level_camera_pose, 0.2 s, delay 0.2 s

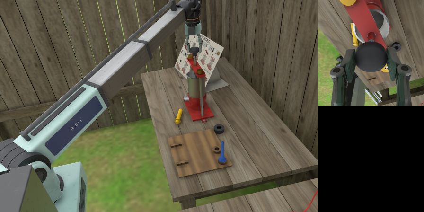R 102 578 1274, 0 100 0, 97 0 -25, 46. Base. Camera 936, -7 57 81, 99 13 0
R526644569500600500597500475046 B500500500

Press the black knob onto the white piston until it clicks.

R526647569500600500597500475037
